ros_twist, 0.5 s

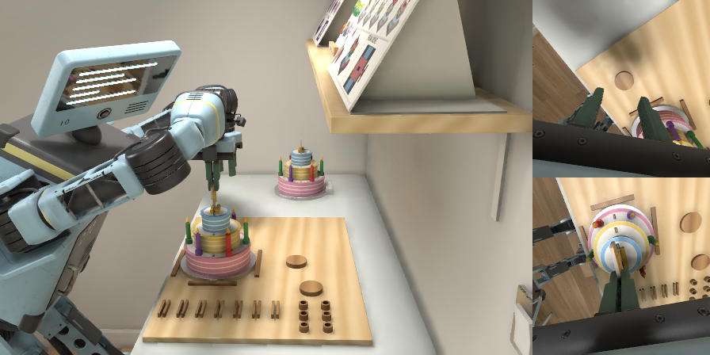R 424 17 240, -1 0 -100, 100 0 -1, 3. L 421 278 197, 1 0 -100, 71 -71 0, 50. Base. Camera 628 -1207 676, -5 95 -32, 100 5 -2

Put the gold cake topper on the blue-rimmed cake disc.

right_twist: {linear: {x: 0.000, y: 0.002, z: -0.007}, angular: {x: -0.01, y: -0.01, z: 0.00}}
right_gripper: {position: 0.004}
left_twist: {linear: {x: 0.000, y: 0.000, z: 0.000}, angular: {x: 0.00, y: 0.00, z: 0.00}}
left_gripper: {position: 0.050}
cmd_vel: {linear: {x: 0.000, y: 0.000}, angular: {z: 0.000}}
